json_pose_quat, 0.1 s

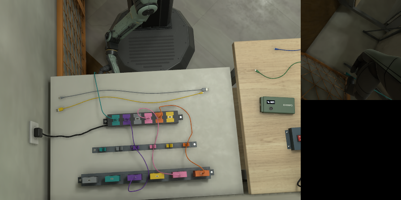R 373 -286 544, 69 -70 -14, 71 70 0, 5, tips 22 39 127, 24 73 129, 8 53 89, -13 48 79. Base. Camera 818 -55 2269, -20 1 -98, 5 100 0
{"arm": {"position": [0.373, -0.286, 0.544], "rotation": [0.604, 0.292, 0.697, -0.252], "gripper": 0.005, "thumb": [0.022, 0.039, 0.127], "index": [0.024, 0.073, 0.129], "middle": [0.008, 0.053, 0.089], "ring": [-0.013, 0.048, 0.079]}, "base": [0.000, 0.000, 0.000]}

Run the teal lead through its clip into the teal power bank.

{"arm": {"position": [0.381, -0.292, 0.543], "rotation": [0.604, 0.292, 0.698, -0.251], "gripper": 0.002, "thumb": [0.023, 0.042, 0.126], "index": [0.025, 0.069, 0.128], "middle": [0.008, 0.053, 0.088], "ring": [-0.013, 0.048, 0.078]}}
